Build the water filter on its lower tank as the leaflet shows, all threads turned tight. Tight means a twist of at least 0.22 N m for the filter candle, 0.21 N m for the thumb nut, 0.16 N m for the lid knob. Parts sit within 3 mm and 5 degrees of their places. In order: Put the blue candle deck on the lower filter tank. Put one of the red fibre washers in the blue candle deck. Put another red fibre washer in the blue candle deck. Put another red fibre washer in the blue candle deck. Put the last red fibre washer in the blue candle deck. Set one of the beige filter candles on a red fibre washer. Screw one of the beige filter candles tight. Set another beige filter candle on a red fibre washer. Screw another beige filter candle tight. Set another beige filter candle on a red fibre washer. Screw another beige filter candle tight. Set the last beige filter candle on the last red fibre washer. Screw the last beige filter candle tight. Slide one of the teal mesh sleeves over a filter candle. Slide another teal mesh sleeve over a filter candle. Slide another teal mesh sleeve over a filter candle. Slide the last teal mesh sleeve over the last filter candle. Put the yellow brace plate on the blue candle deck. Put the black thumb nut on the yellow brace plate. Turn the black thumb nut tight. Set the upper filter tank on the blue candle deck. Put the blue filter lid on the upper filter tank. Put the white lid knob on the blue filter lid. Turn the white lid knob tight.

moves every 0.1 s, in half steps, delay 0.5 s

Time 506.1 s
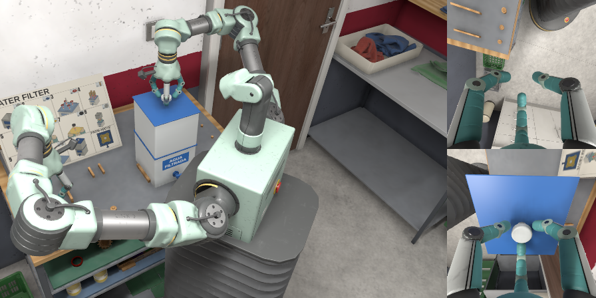C542 R477724555500600500483500599044t500470646i526515646m473515647e536669592 L411724441500600499599500484043t500530646i525485646m474486646e437668375

R503498498500534500500t500501500i498498499m501499500
R502498499500568500500t500504498i492495497m505496498
R502498499500600500500t500508497i488494495m507495496
R502498499500620500500m508494496
R503498498500628500500e497504502
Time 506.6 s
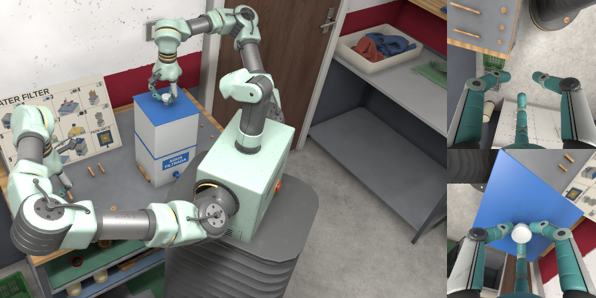C542 R477724555500600500443500582033t500476647i521512647m478513647e536669592 L411724441500600499599500484043t500530646i525485646m474486646e437668375

R503498498500632500500i490496496
R503498498500632500500
R503498498500632500500
R503498498500632500500i489496496
R503498498500632500500t500508497i487496495m509493496
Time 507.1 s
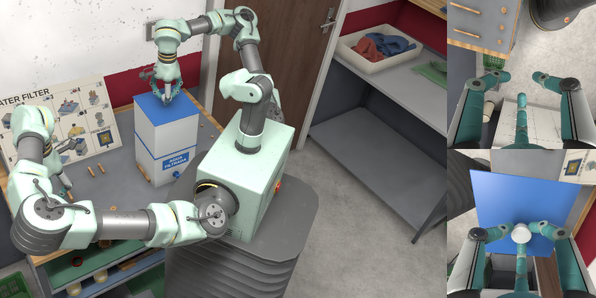C542 R477724555500600500494500600031t500477646i520511646m480512646e536670593 L411724441500600499599500484043t500530646i525485646m474486646e437668375

R503498498500634500500
R503498498500634500500i487495495
R503498498500634500500t500509496i486494494m511493495
R503498498500632500500t500506498i490497497m508495497
R502498499500632500500t500507497i489496496m509494496e490506499
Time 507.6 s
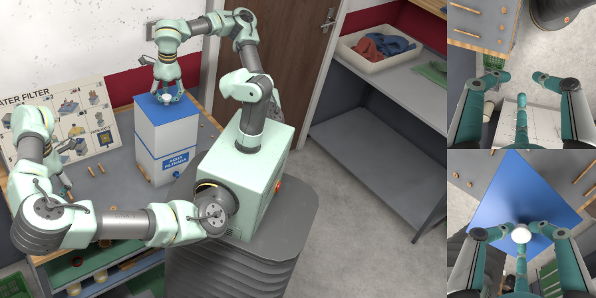C542 R477724555500600500582500558030t500477646i520511646m480512646e536672593 L411724441500600499599500484043t500530646i525485646m474486646e437667375

R501498497499632498500i490497497m508495497
R501498497499632498500i490497496
R502498499500632500500t500506498
R502498499500632500500
R502498499500634500500
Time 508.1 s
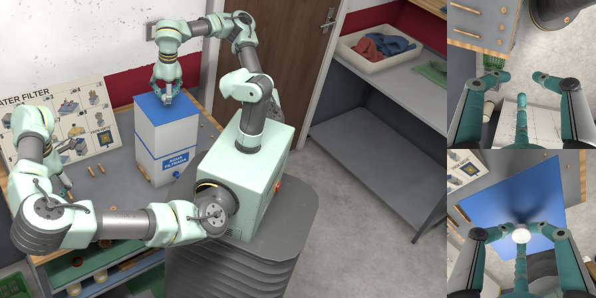C542 R477724555500600500591500459030t500477646i520511646m479512646e535675594 L411724441500600499599500484043t500530646i526485646m474486646e437667375

R502498499500634500500
R502498499500634500500
R502498499500632500500
R503498498500628500500
R503498498500612500500e493508500
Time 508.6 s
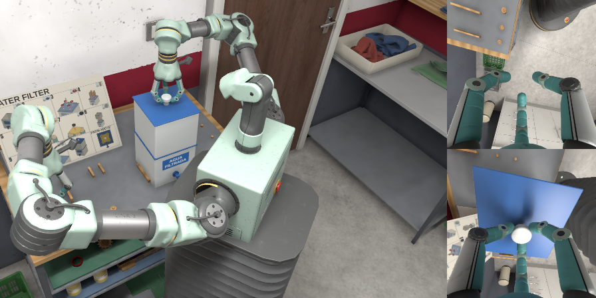C542 R477724555500600500513500401030t500477646i519511647m479512646e533677595 L411724441500600499599500484043t500530646i526485646m474486646e437667375

R503498498500592500500
R502498499500558500500
hold
hold
hold
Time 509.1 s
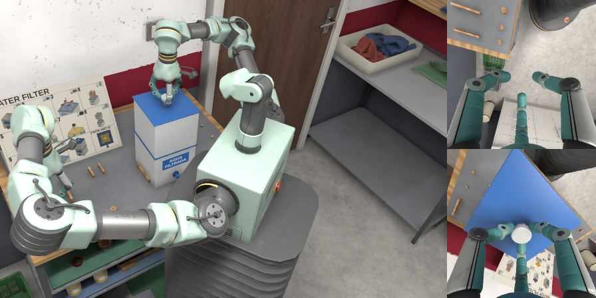C542 R477725555500600500422500438030t500477646i519511647m479512647e532681596 L411724441500600499599500484043t500530646i525485646m474486646e437667375

Rt500505498i493497497m507496497
Rt500502499i497499499m502499499
Rt500499500i501500500m499500500
R502498499500496500500t500498500i502501500m498501500
R502498499500468500500t500497500i503502500m497502500
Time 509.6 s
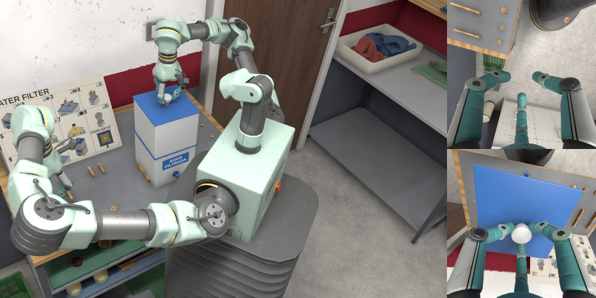C542 R477725555500600500403500476031t500477646i520511647m479512647e531682596 L411724441500600499599500484043t500530646i525485646m474486646e437668375

R502498499500434500500t500496500i503502500m496502500
R504498500500400500500t500495500i504503500m497502500
R504498500500380500500t500497500
R503498498500372500500
R502498499500368500500
R502498499500368500500
R502498499500368500500
R502496499501368502500
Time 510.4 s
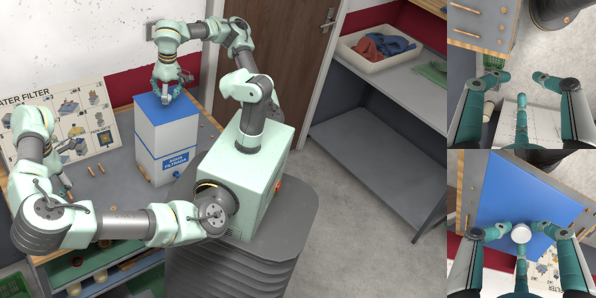C542 R477725555500600500416500445040t500472646i524514647m475514647e532681595 L411724441500600499599500484043t500530646i525485646m474486646e437668375

R502498499501368502500
R503498498500366500500
R503498498500366500500
R502496499500368500500
R502496499500368500500e504482495
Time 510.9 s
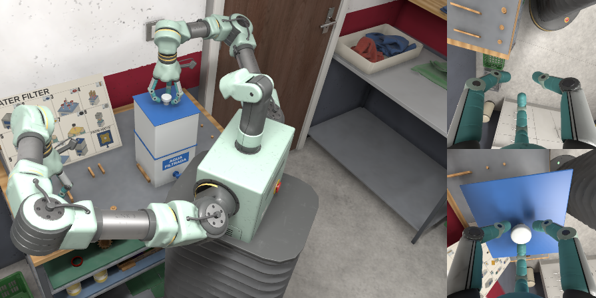C542 R477725555501600500502500400044t500470646i526515647m474515647e533678595 L411724441500600499599500484043t500530646i525485646m474486646e437668375

R502498499500368500500
R502498499500368500500
R503498498500368500500
R503498498500368500500
R502498499498366501500
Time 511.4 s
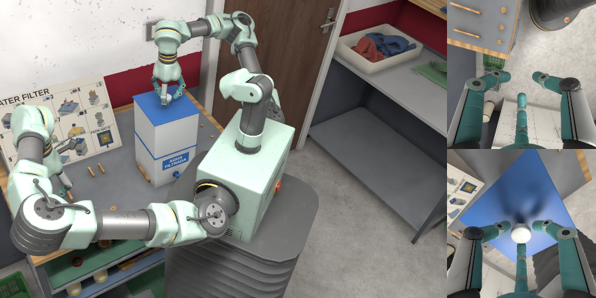C542 R477725555500600500582500442044t500470646i526515647m474515647e534675594 L411724441500600499599500484043t500530646i525485646m474486646e437668375

R502498499498366501500
R502496499500368500500
R503496501501368502500
R502498499501368502500
R503498498500372500500e502488496
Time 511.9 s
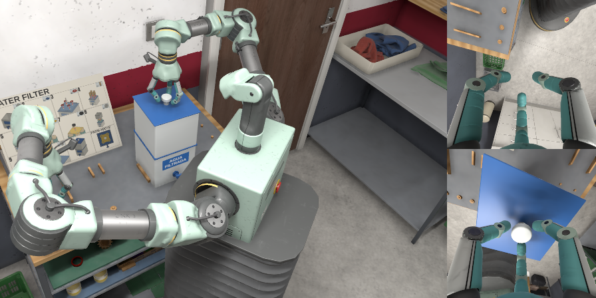C542 R477725555500600500587500549044t500470646i526515647m474515647e535672593 L411724441500600499599500484043t500530646i525485646m474486646e437667375

R503498498500386500500
R502498499500408500500t500504500i496497500m504498500
R502498499500442500500t500505500i495497500
Rm504497500
Rt500505500i495497500m504497500
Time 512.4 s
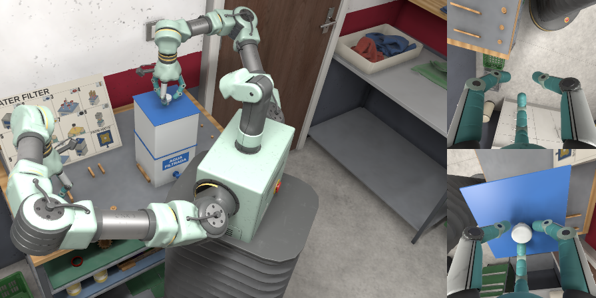C542 R477725555500600500503500600044t500470646i526515647m474515647e536670593 L411724441500600499599500484043t500530646i526485646m474486646e437668375

R502498499500506500500t500505500i499499500m504497500
R502498499500534500500t500501500i498499499m501499499
R502498499500568500500t500504498i492496496m507496497
R503498501500600500500t500507496i487493494m511493494
R503498501500620500500m511493495
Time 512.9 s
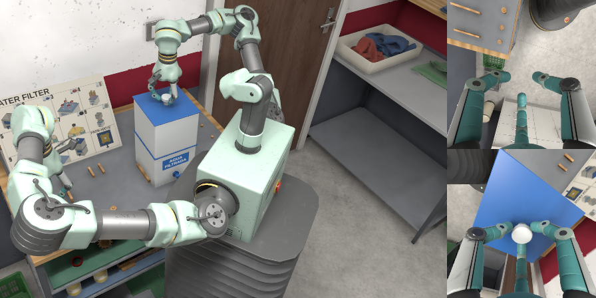C542 R477725555500600500443500582035t500475646i522513647m477513647e536668592 L411724441500600499599500484043t500530646i525485646m474486646e437667375

R503496498500628500500t500507497i488495495
R503496498500632500500
R503496498500632500500m509494496e496504500
R503496498500634500500
R503496498500632500500
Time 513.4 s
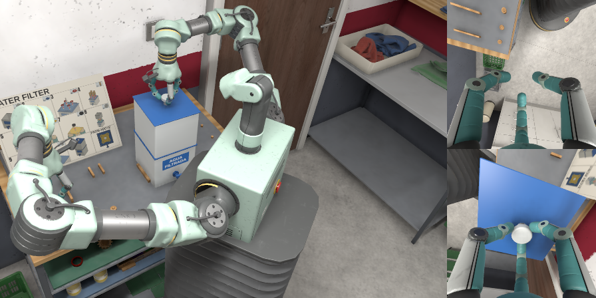C542 R477725555500600500474500597031t500477646i521511646m479512646e536669592 L411724441500600499599500484043t500530646i526485646m474486646e437667375

R503498498500632500500
R502498499500632500500
R502498499500634500500
R502496499500634500500
R503496498500634500500
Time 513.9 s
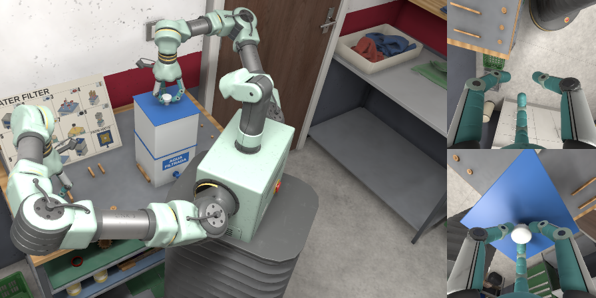C542 R477725555500600500560500580031t500477646i520511646m480512646e536671593 L411724441500600499599500484043t500530646i526485646m474486646e437668375

R503496498500632500500
R503498498500632500500e491508501
R503498498499632498500
R502496499499632498500
R502496499500632500500i489497496
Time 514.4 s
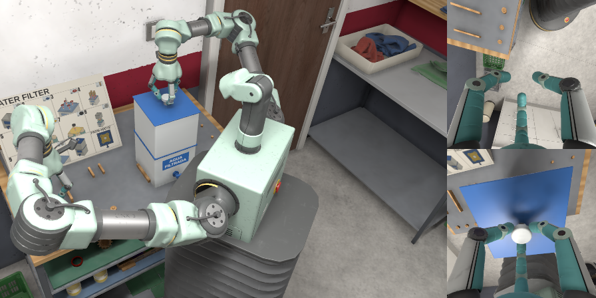C542 R477725555500600500598500479031t500477646i520511646m479511646e535674594 L411724441500600499599500484043t500530646i525485646m474486646e437668375

R502498499500634500500
R503498498500634500500
R502498499500632500500
R502496499500632500500
R502496499500628500500
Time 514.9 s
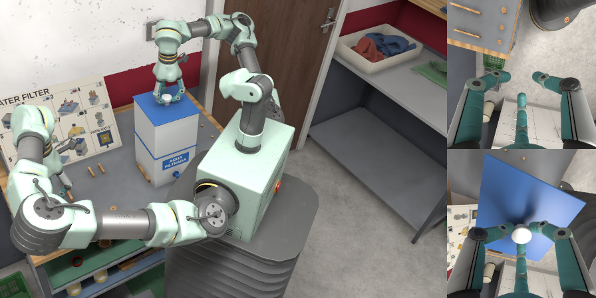C542 R477725555500600500533500405031t500477646i520511646m479511646e534676595 L411724441500600499599500484043t500530646i526485646m474486646e437667375

R503496498500614500500t500508497i487496495m510492495e494510501
R503498498500592500500t500509496i485497494m510489494
R503498498500558500500t500510496i482498493m510485493
Rt500510496i482500493m510482493
Ri481501494m509481493
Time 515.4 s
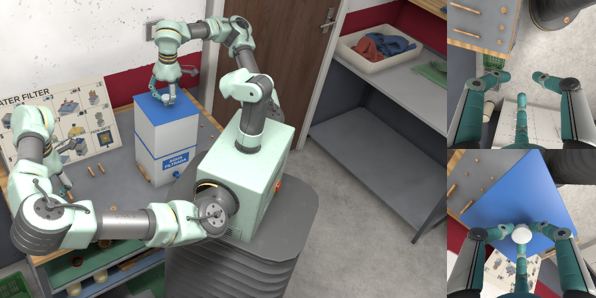C542 R477725555500600500444500417031t500477646i520511646m479512646e532680596 L411724441500600499599500484043t500530646i525485646m474486646e437667375

Ri481502493m509480492
R503496501500502500500
Rt500508497i487498495m509488494
Rt500503499i495500499m503495499
Rt500499500i501500500m500501500
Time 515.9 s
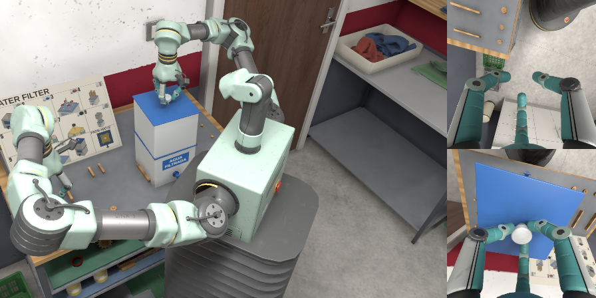C542 R477725555500600500403500475030t500478645i521507646m482516646e532682596 L411724441500600499599500484043t500530646i525485646m474486646e437668375

Rt500498500i502501500m498501500
R504498500500502500500t500497500i502502500m497501500
Rt500496500i503503500m496501500
R502498499500496500500t500494500i505506500m494500500
R502490499500470500500i504506500m495499500
R503474498500442500500t500496501i502505500m496498500
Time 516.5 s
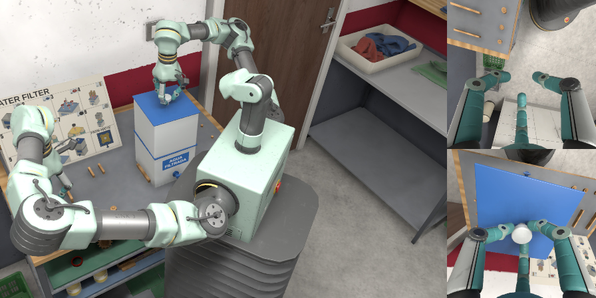C542 R477725555500600500403500475032t500477646i522507647m481517646e532682596 L411724441500600499599500484043t500530646i526485646m474486646e437667375

R516440500500444500500
R534414505500466500500t500495501i503503500m495501500
R569416514t500487500i510507500m488506500
R602440522t500484500i514508500m485508500
R624460527i511507500
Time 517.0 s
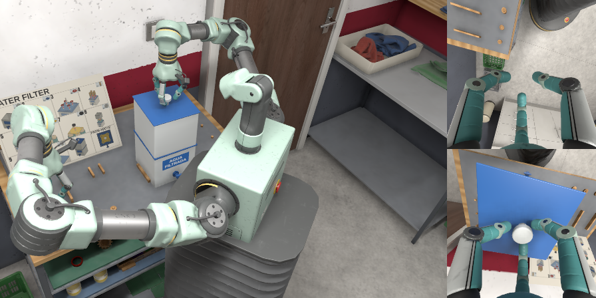C542 R477725555500600500404500471044t500471646i527513647m475518646e532682596 L411724441500600499599500484043t500530646i525485646m474486646e437668375

R632468527500500500500
R632470527
R625470524m499500500
R609474520
R587478515
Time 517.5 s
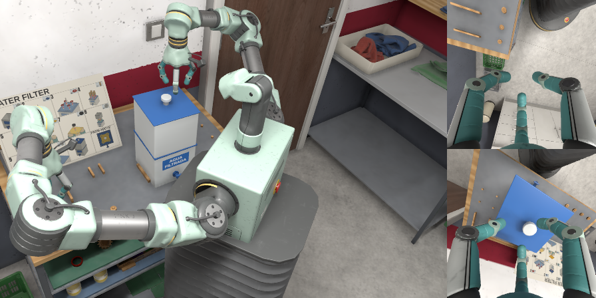C542 R487710557500600500415500448066t500458647i535520647m465521647e542674595 L411724441500600499599500484043t500530646i526485646m474486646e437667375

R552486508
R523492503
hold
R502498499
R502498499500500500500
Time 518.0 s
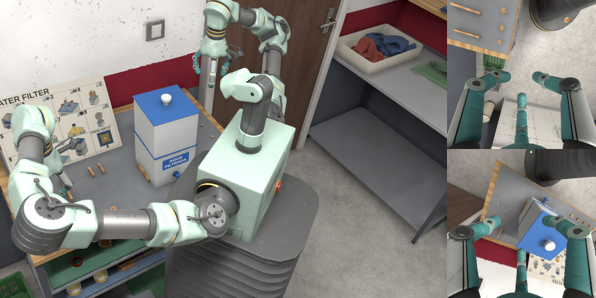C542 R515704563499600500415499447080t500452647i541524647m458524646e567678597 L411724441500600499599500484043t500530646i525485646m474486646e437668375

hold
hold
hold
hold
R501498497
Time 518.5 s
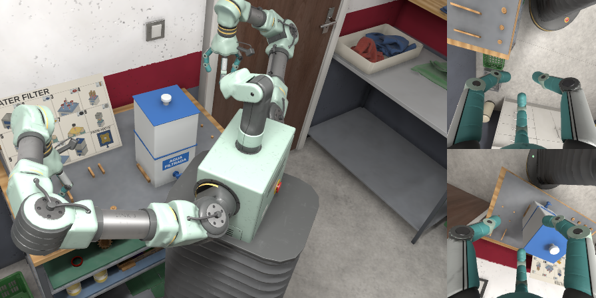C542 R521702565500600500415500448080t500452647i541524647m458524646e573679596 L411724441500600499599500484043t500530646i525485646m474486646e436668376

hold
hold
hold
hold
hold
hold
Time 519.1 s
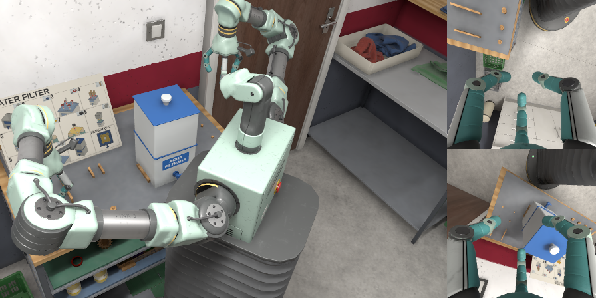C542 R522702565500600500415500448080t500452647i541524647m458524646e573679597 L411724441500600499599500484043t500530646i526485646m474486646e437668375

hold
hold
hold
hold
hold
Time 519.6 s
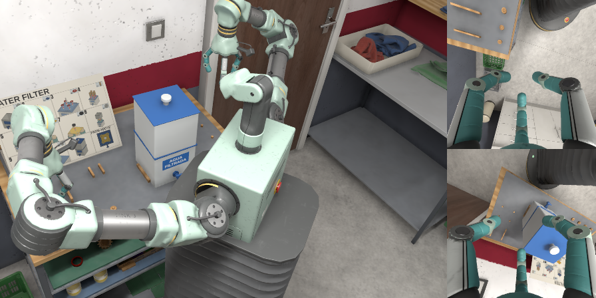C542 R522702565500600500415500448080t500452647i541524647m458524646e573679597 L411724441500600499599500484043t500530646i525485646m474486646e437668375

hold
hold
hold
hold
hold
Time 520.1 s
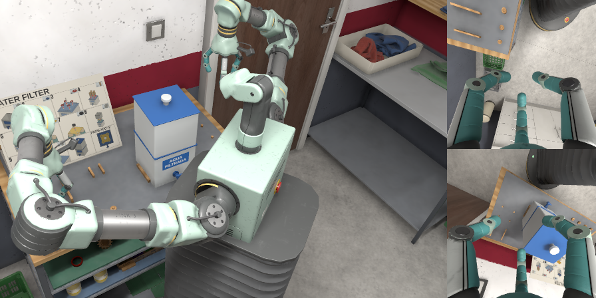C542 R522702565500600500415500448080t500452647i541524647m458524646e573679597 L411724441500600499599500484043t500530646i525485646m474486646e437668375

done
